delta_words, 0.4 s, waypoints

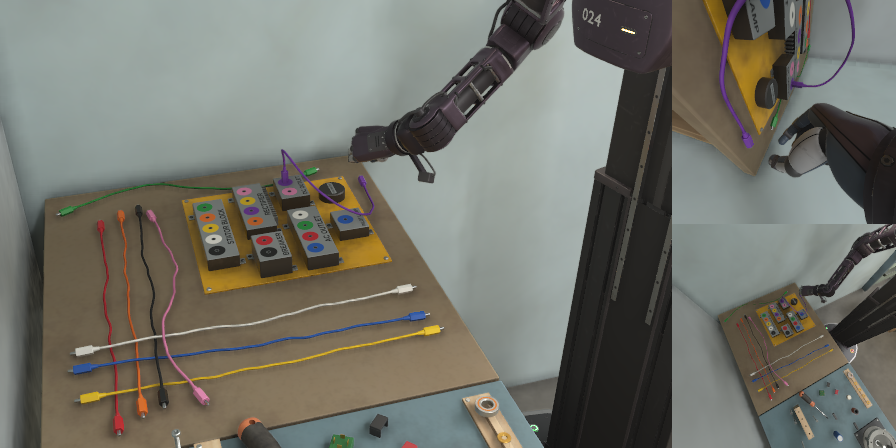R 48 772 1410, -8 64 77, -99 0 -11, 9, tips 13 24 104, 13 55 105, 6 37 62, -8 34 55, -18 33 50. Base. Camera 829, -1 55 84, 100 1 0

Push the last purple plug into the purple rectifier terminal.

R right 3 down 6 tipaway 1 ccw 1 close 1t500500500i500500500m500500499r500500500l500500499 B500500500
